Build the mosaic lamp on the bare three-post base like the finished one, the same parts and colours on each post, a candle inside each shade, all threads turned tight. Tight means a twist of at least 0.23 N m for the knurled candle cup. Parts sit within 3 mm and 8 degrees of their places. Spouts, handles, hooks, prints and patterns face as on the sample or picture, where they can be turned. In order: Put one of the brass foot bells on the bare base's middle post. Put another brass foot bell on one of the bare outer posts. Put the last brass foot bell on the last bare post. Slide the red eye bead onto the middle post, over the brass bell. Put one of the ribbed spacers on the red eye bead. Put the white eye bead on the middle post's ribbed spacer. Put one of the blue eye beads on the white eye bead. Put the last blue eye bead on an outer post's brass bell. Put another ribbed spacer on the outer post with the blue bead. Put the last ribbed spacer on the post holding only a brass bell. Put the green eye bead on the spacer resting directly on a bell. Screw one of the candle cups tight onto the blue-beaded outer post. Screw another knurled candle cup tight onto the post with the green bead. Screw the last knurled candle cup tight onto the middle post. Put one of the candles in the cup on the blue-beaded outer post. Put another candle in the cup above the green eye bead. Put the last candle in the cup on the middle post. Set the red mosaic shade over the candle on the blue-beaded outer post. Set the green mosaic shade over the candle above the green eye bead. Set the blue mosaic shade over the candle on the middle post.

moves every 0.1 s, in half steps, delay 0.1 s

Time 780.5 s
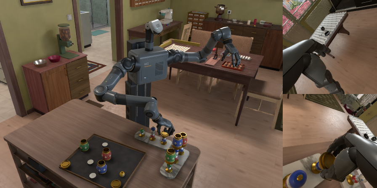C529 R543729530498600500600502502047t517515624i526579625m506579625r486543556e439676566 L666642632499600499452500588096t517513622i529394623m506393625r482393621e635662710

R500500503498604499500
R502500501500604500500
R502500501500606500500
R502500501499606502500
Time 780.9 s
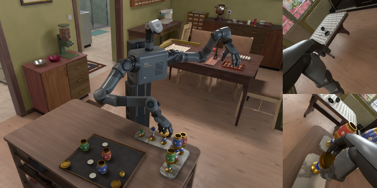C529 R543729531500600501573501431047t517515624i526579625m506579625r486543556e439688573 L665642632500600499452500588096t517513622i529394623m506393625r482393621e635662710

R502500501499608502500e586556503
R503500500499604502500
R503500500497588503500e589532498
R502500501499566504500
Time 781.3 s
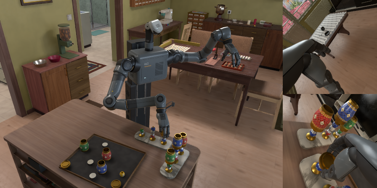C529 R543729531501600500493500400047t517515624i526579625m506579625r486543556e460702575 L665642632500600499452500588096t517513622i529394623m506393625r482393621e635662710

R500500500500536503500
hold
R500500500499502502500
hold
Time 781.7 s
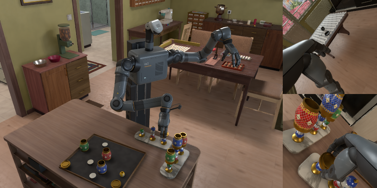C529 R543729531500600500471500404047t517515624i526579625m506579625r486543556e465704576 L665642632500600499452500588096t517513622i529394623m506393625r482393621e635662710

Rt501516497i500492499m500492498
R502500501500498500500t500506500i500497500m500497500
R502498501500496500500t500499500i500501500m500501500
R500498500500488500500i500501500m500501500
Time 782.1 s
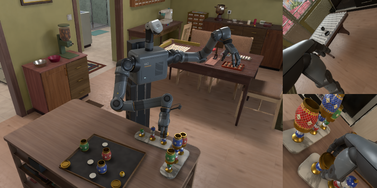C529 R543729531500600500472500404048t517515624i527580625m506579625r486543556e465704576 L665642632500600499452500588096t517513622i529394623m506393625r482393621e635662710

R500500500500478500500t501498500i500502500m500501500
R500500500500454500500t500498500i500502500m500502500
R500500500500430500500t500495500i500504500m500505500r500500501e427468492
R497500500500412500500t500496500i500503500r500499505
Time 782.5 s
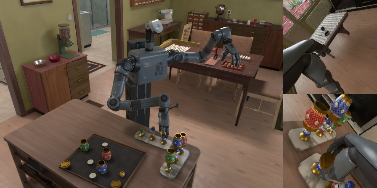C529 R543729531499600500498500400053t517512624i527582625m506582625r486543556e459702575 L666642632499600499452500588096t517513622i529394623m506393625r482393621e635662710

R497500500501402498500i500501500m500502500r500497506
R499500502501400498500r500498507
R499500502501400498500r500499505
R500498500501398498500t500501500r500500504
